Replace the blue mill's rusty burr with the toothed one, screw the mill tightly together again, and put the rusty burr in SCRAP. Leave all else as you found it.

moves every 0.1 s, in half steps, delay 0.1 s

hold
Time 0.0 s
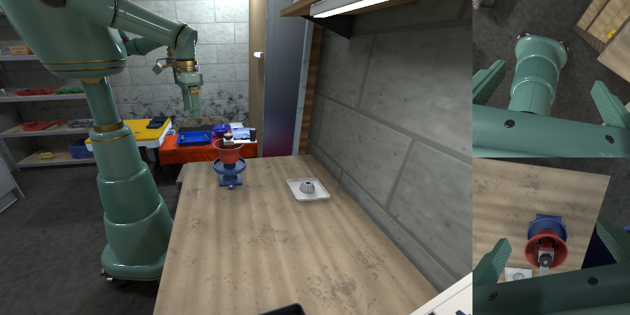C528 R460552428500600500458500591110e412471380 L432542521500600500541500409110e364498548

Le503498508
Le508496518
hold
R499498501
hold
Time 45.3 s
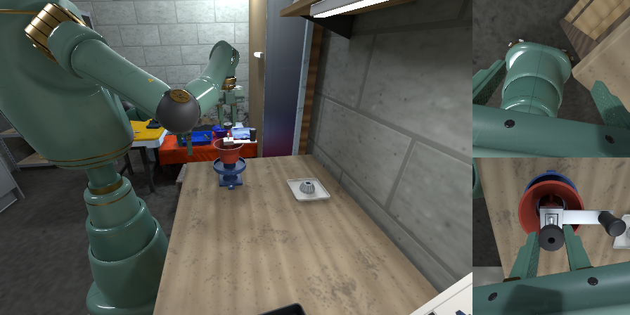C528 R490563430500600501595500530031e466533366 L437609480500600500555500416110e368566499

R505498467499538501500
R508536451499540501500
R509566439499542499500e459530453
R507582432499540499500e447538451
R507586429499536499500e446532452
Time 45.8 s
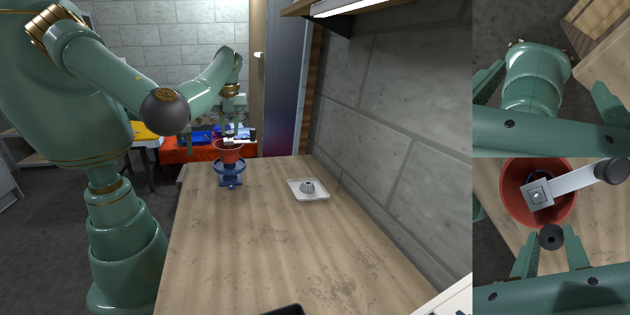C528 R492573416499600500599501490030e460533353 L438609480500600500555500416110e368566499

R505588427499536499500e446526455
R504588429499538499500e448524459
R503594436501544499500e449528471
R502598449501546499500e452536485
R499598467500542497500
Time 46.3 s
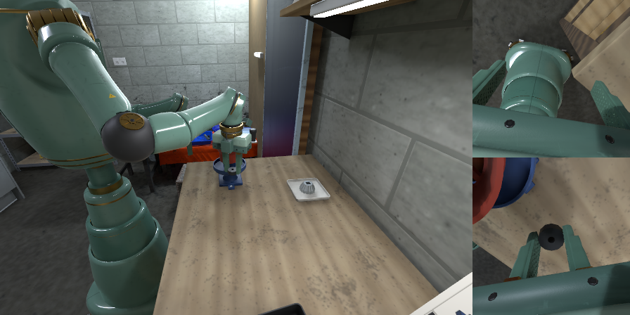C528 R494598398499600500588501453030e446540344 L437609480500600500555500416110e368566499

R498594485500534497500
R498576496501522499500
R499556501500512500500
R500540503
R500530503
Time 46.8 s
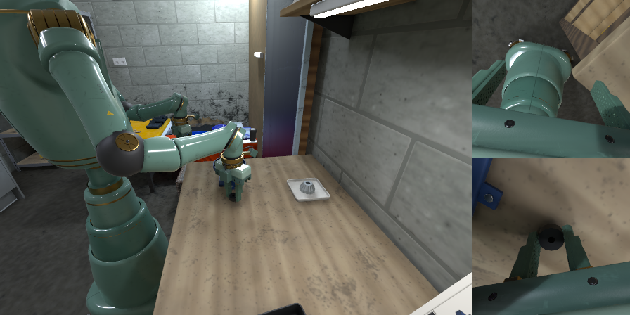C528 R494618396499600500578500437030e441549349 L437609480500600500555500416110e368566499

R499516501
hold
hold
R501500499500500500500
hold
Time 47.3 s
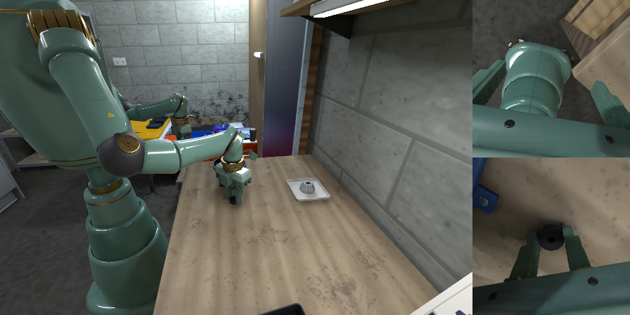C528 R494619396500600500578500437030e441549349 L437609480500600500555500416110e368566499

hold
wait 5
R500500500500500500516
hold
hold
hold
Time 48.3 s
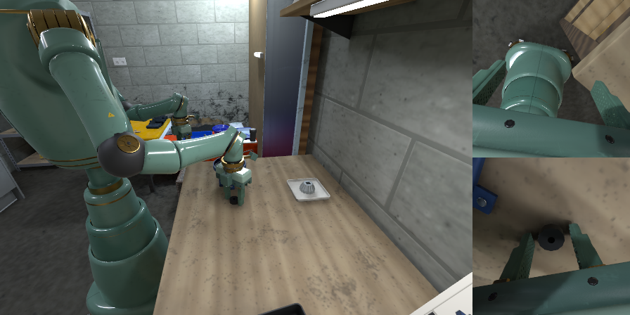C528 R494619396500600500578500437046e441549349 L437609480500600500555500416110e368566499

hold
R499484501
R497462503500500500510
R495436503500502500500
R493414505500508500500
R484398512499514501500
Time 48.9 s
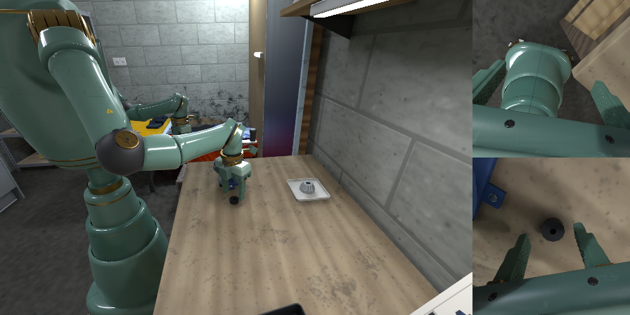C528 R493611397501600500577500436056e442545346 L437609480500600500555500416110e368566499

R475392523499520504500
R467396540499528504500e538454496
R463404558498534506500e545466516
R471414576499540504500
R486426592500546503500
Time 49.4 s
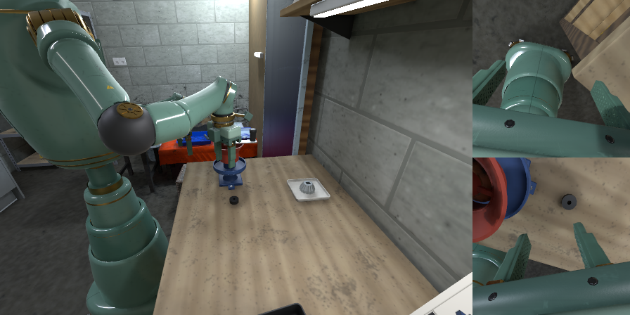C528 R486583405499600499562500421056e451533343 L437609480500600500555500416110e368566499

R505442597500552500500
R523456595501554499500
R526476573503548497500
R520496544503538497500
R510506519501524499500
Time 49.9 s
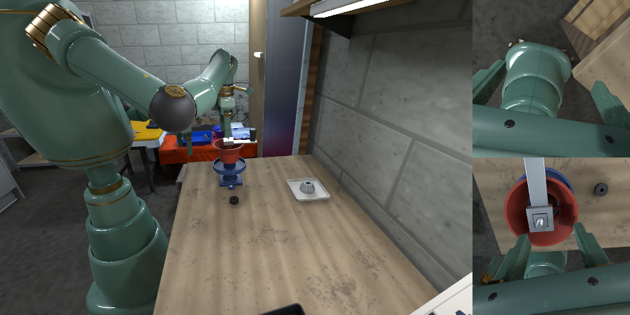C528 R489570430499600500517500401056e467530363 L438609480500600500555500416110e368566499

hold
hold
R500504500
R501520499500500497500
R501536499e485528502
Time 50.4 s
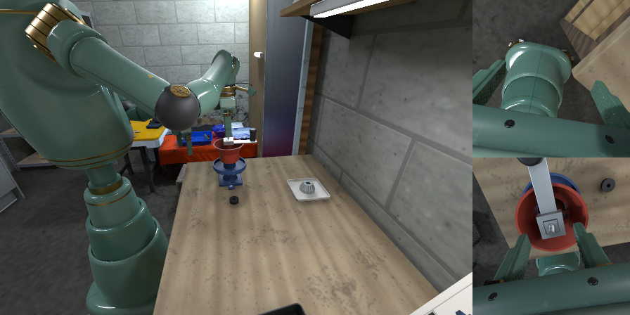C528 R490571431500600500510500400056e466532364 L437609480500600500555500416110e368566499

R501540499e483530504
R500534500e486524504
R500518500
R500504500
hold
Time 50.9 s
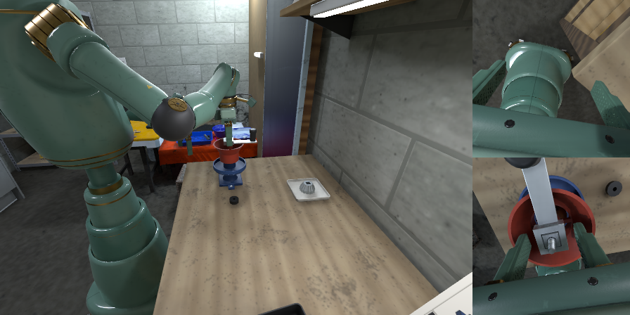C528 R490579431501600500510500400056e463537365 L437609480500600500555500416110e368566499

R499500499500500500465
hold
hold
hold
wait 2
R500478500
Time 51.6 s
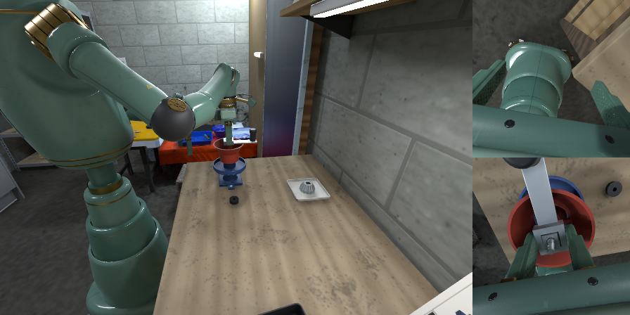C528 R490580431501600500510500400036e463537364 L437609480500600500555500416110e368566499

R500456500
R500438500500502500500
R499428499500506500500
R504430496501518501500
R511442491500530503500
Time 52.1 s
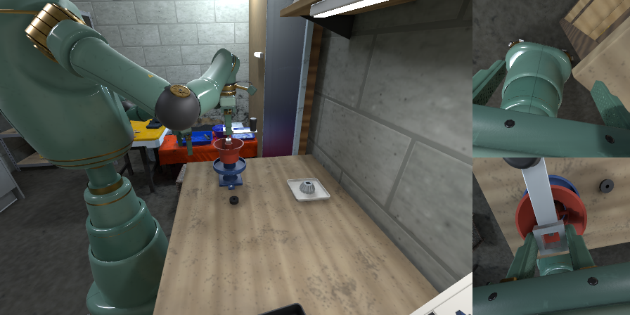C528 R490566431501600500506500400036e469526363 L437609480500600500555500416110e368566499

R523472480500542506500
R533504468502550507500
R544542456502556507500e483516477
R549568447502558504500
R546580448501552501500
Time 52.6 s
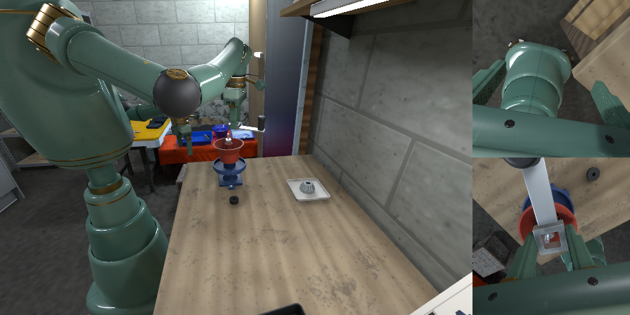C528 R498565424495600502467500406036e468524359 L437609480500600500555500416110e368566499

R546586448500548497500
R539590449497544495500
R537592450497542495500
R531596453495542493500
R526598459494542495500
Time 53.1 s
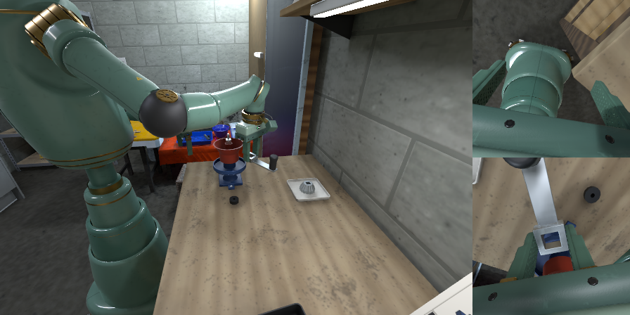C528 R511592409497600503426500433036e461534356 L437609480500600500555500416110e368566499

R518594471494538495500
R510588480496534496500
R504570490498524496500
R500550497498512496500
R500536500
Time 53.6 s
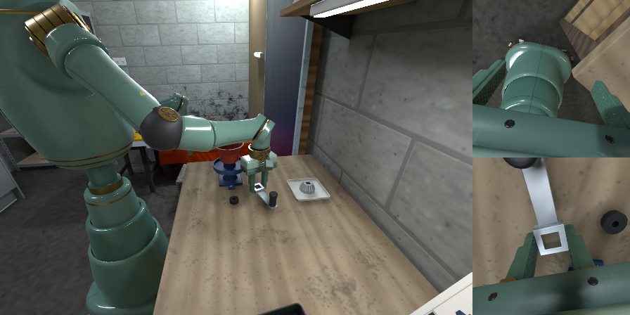C528 R514615402500600501409500458036e458542361 L438609480500600500555500416110e368566499

R499528501
R499514501
R500504500500500500500
hold
hold
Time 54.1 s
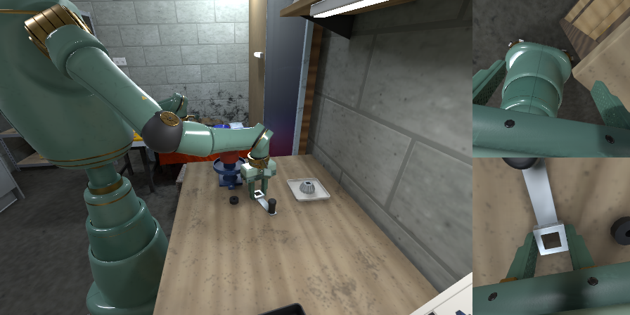C528 R515620403500600500409500459036e458543363 L437609480500600500555500416110e368566499

R500498500500500500500
hold
hold
hold
R500500500500500500516
hold
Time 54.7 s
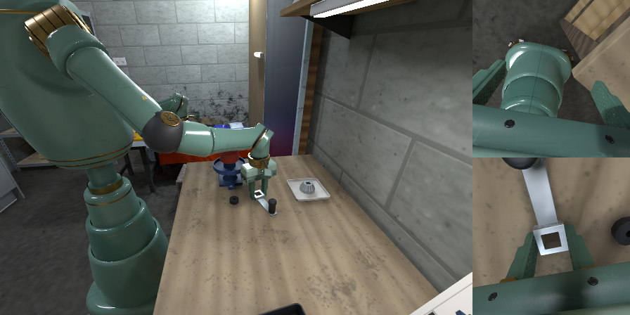C528 R515620402500600500409500459036e458543363 L437609480500600500555500416110e368566499

hold
hold
R499498501
R499480501
R499458501500500500487
R493434505500504500500
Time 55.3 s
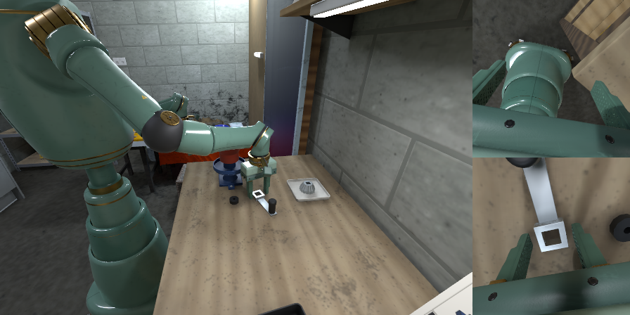C528 R515615403501600500409500459044e458541361 L438609480500600500555500416110e368566499

R485414514500508500500
R476402524501510501500
R468398533501510501500
R460400542501512501500
R454404550500512503500
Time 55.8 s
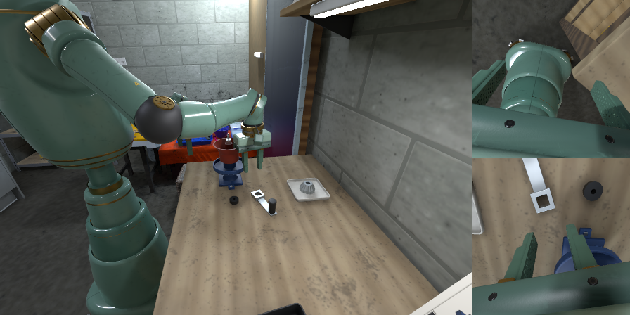C528 R509593409501600500406501467039e460534355 L437609480500600500555500416110e368566499

R447412557500514503500
R446418564499516501500
R447434566499518501500
R449452564501520501500
R459476552501518501500
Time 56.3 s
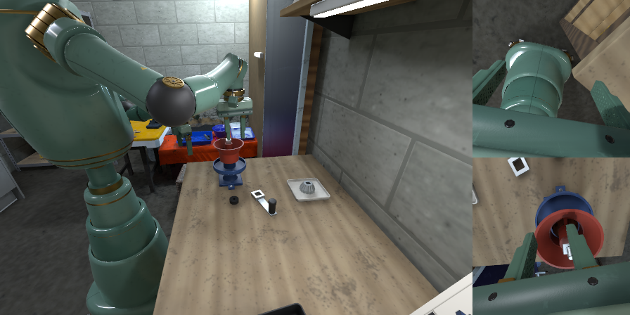C528 R494570426501600500401501483039e467525359 L437609480500600500555500416110e368566499

R474498536500514503500
R487506518500510503500
hold
hold
hold
hold
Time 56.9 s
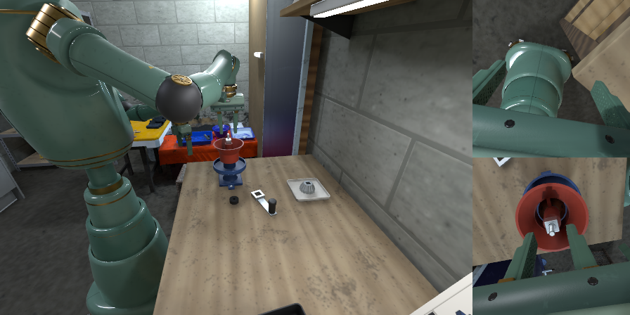C528 R490571431500600500400500490039e469526362 L437609480500600500555500416110e368566499

R499520499
R497538497
R496542499
R497534500
R499520501
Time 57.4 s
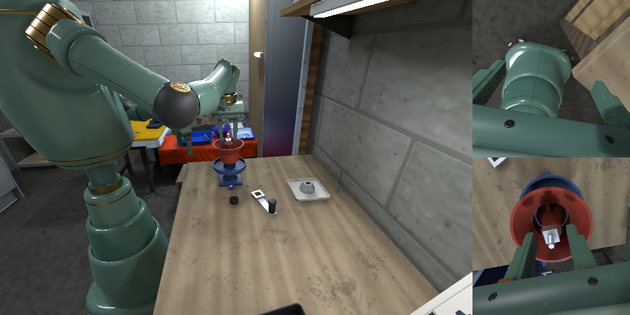C528 R490579431500600500400500490039e466530362 L437609480500600500555500416110e368566499

hold
hold
R500498497501500499468
hold
hold
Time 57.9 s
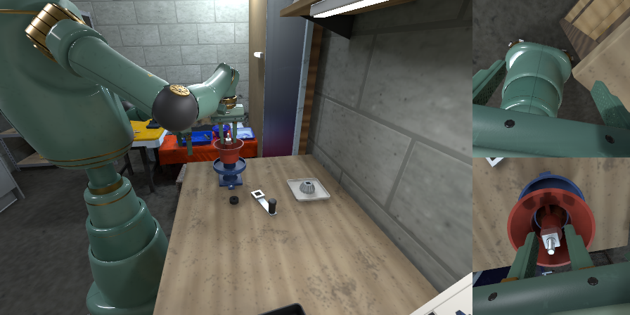C528 R490580431500600501400500490019e466530362 L437609480500600500555500416110e368566499

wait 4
R499498501
hold
hold
R499476501e503496503
R497452500
R499430501
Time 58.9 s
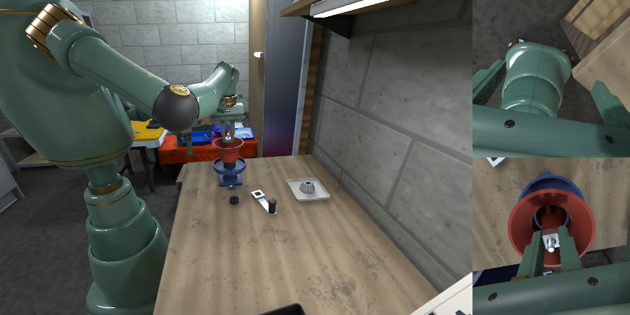C528 R490575431500600500400500490019e467529362 L438609480500600500555500416110e368566499

R499424501
R497420500
R497420500
R499416501
R500418497
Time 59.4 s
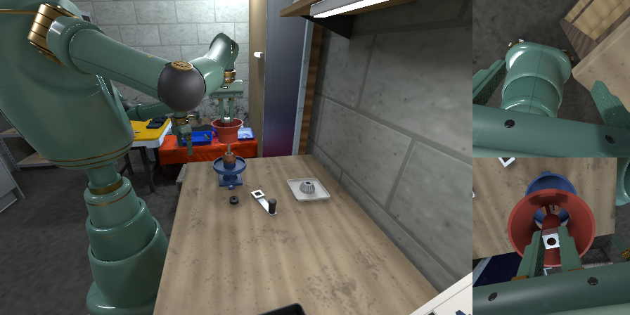C528 R489555431500600500400500490019e472517362 L438609480500600500555500416110e368566499

R495436485500502500500
R488458468500506500500
R482494444500508500500
R478526425499508499500
R475548414497506500500
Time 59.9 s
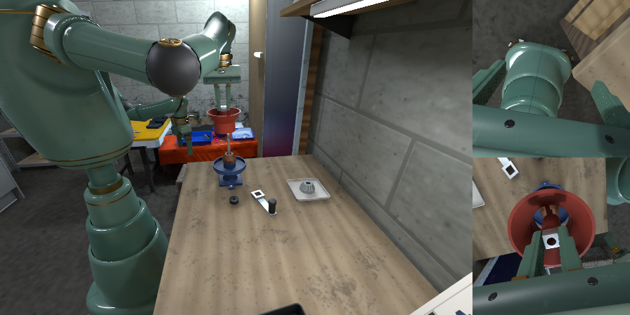C528 R486551419501600500400501495019e468510351 L438609480500600500555500416110e368566499

R473558410497506500500
R472564411497506500500
R472566411497504500500
R473568412
R473568415499502501500
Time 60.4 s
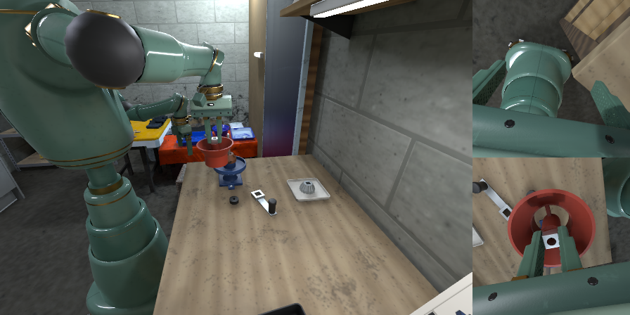C528 R480568398501600499400501499019e455503333 L438609480500600500555500416110e368566499

R474574418501502501500
R477578424
R482580439500502500500
R488580460
R492568479499502501500
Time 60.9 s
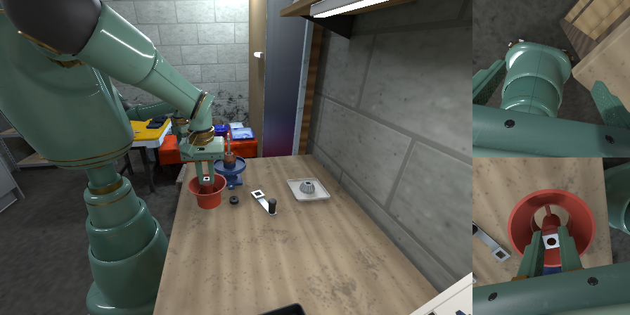C528 R475593378501600501400501500019e447493327 L438609480500600500555500416110e368566499

R497552492
R499536499
R497526500
R497512500
hold
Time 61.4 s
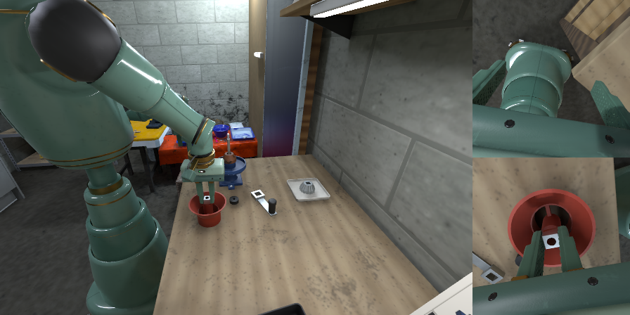C528 R474603377500600501400500501019e449500328 L437609480500600500555500416110e368566499

hold
R500494500
hold
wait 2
R499500501500500500516
hold
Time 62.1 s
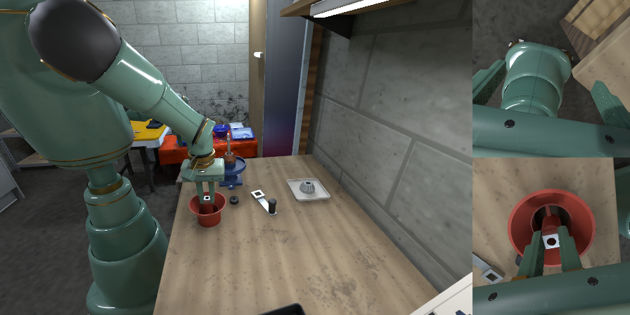C528 R474603377500600501400500501020e449500328 L438609480500600500555500416110e368566499

hold
hold
R500498500
R500482500
R499462501500500500538
R504454511499498499500
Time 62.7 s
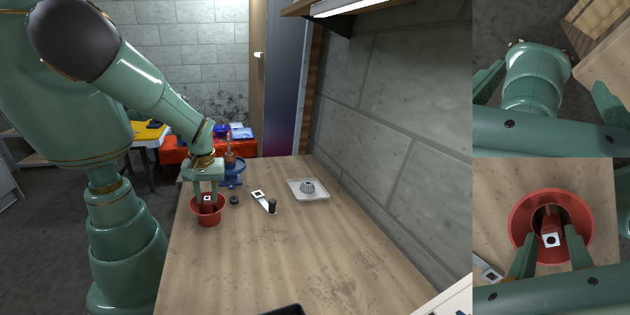C528 R474602377500600501400500501035e449499328 L437609480500600500555500416110e368566499

R511456523497496500500
R523458550496494502500
R533458577494494500500
R539460595492494501500
R536464601487496499500
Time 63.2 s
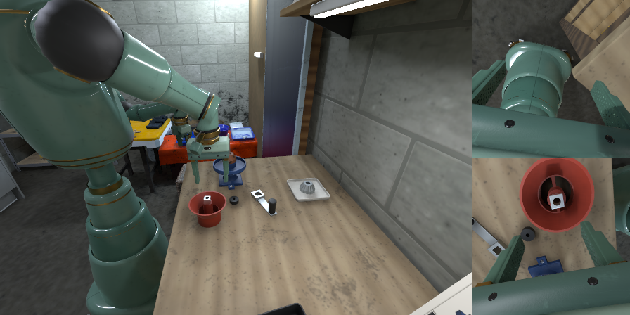C528 R480589390500600497400500496073e454507333 L437609480500600500555500416110e368566499

R531468604479498500500
R528472605472498499500e570574623
R524476606464500498500
R521476606460502497500
R515484598454502497500
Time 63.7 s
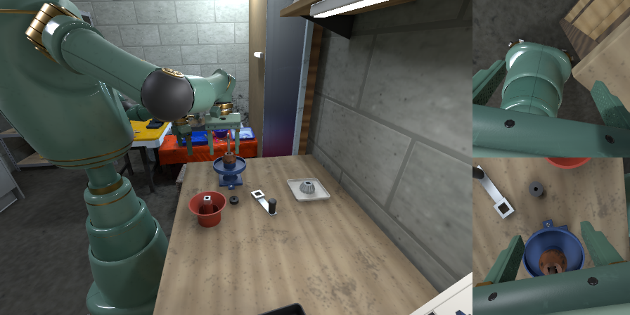C528 R488581418500596473400499495073e472523368 L438609480500600500555500416110e368566499

R507494583452504497500e543464666
R503504554461504495500e524460630
R503514524474502496500e507478583
R500514506487500499500e500492540
hold
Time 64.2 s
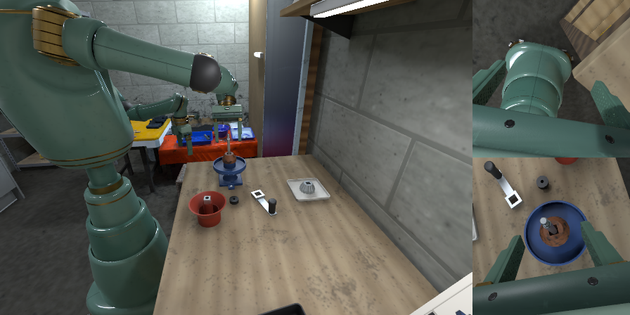C528 R489582434501581441400500498073e477517398 L437609480500600500555500416110e368566499

hold
hold
R498522493500500500500
R498542487
R499548486
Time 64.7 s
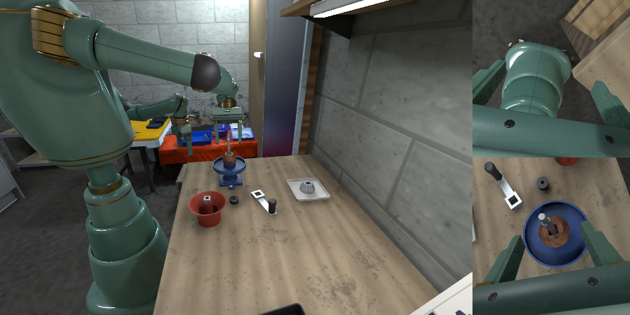C528 R489585433501581441400500498073e476520397 L437609480500600500555500416110e368566499

R501544487
R499540489
R499532492
R500516494
R499504499
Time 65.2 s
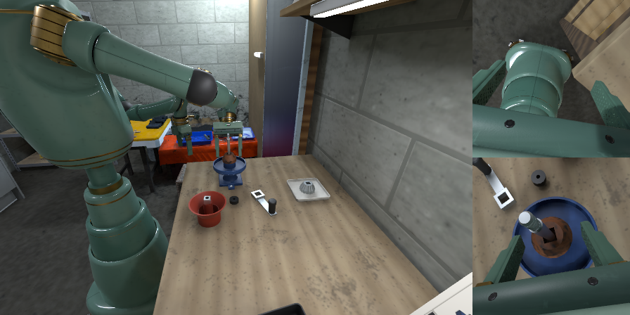C528 R490595430501581441400500498073e474526396 L437609480500600500555500416110e368566499

hold
R499500501500500500465
hold
hold
hold
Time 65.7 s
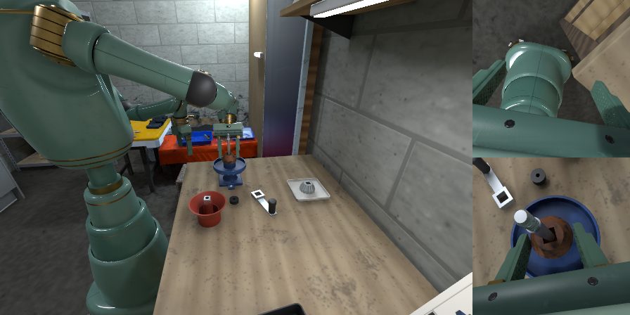C528 R490596430501581441400500498053e474526396 L437609480500600500555500416110e368566499

hold
hold
R500476500
R499450501
R499432501
R499422501
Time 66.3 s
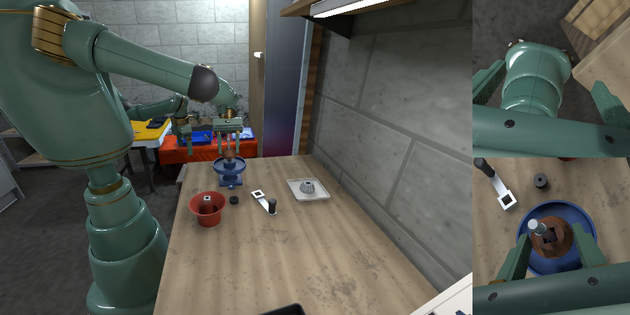C528 R489588431502581441400500498053e476520395 L438609480500600500555500416110e368566499

R499418501
R500420500
R500424500e513424501
R500432497500502500500e510426498
R502456480500504500500
